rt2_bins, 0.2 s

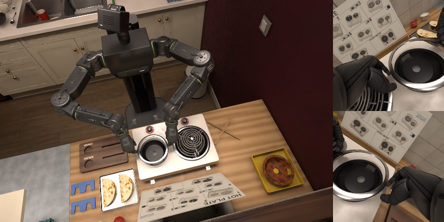R 583 -77 993, -8 21 -97, 100 0 -8, 13, tips 13 21 104, 13 57 105, 5 37 63, -8 34 56, -18 33 50. L 589 100 991, -9 -19 -98, -100 2 9, 14, tips 13 -21 105, 13 -58 105, 5 -36 63, -9 -34 56, -18 -33 50. Base. Camera 999 53 2030, -50 7 -87, 24 97 -6

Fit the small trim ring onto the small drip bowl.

0 128 128 113 128 128 128 213 128 128 128 128 128 128 128 128 128 128 128 128 128 128 128 128 128 113 128 128 128 213 128 128 128 128 128 128 128 128 128 128 128 128 128 128 128 128 128 128
